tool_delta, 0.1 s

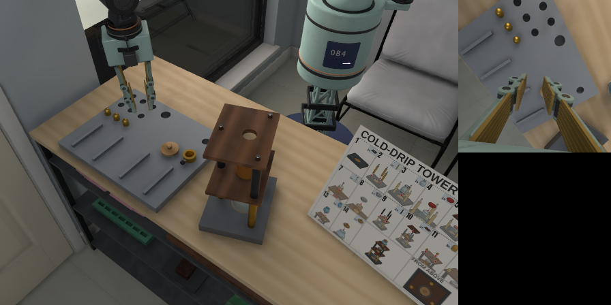R -257 767 897, 2 100 0, 97 -1 24, 36. Base. Camera 1774, 1 74 67, 100 -1 0

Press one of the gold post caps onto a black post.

R539470540502501492500 B500500500
